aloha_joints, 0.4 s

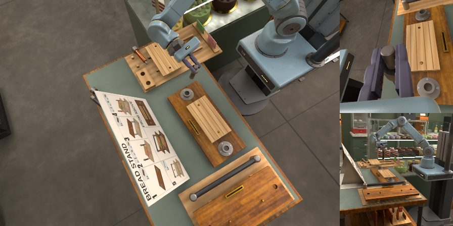R joints 32 43 26 90 15 108 24, 563 27 237, -20 95 -26, 98 17 -13, 15. Torso joints 522. Base. Camera 799 329 853, -11 -30 -95, -87 49 -5
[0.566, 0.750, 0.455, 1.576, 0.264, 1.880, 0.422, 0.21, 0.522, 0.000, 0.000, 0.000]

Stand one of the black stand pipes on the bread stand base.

[0.614, 0.873, 0.495, 1.644, 0.545, 1.768, 0.229, 0.00, 0.523, 0.000, 0.000, 0.000]
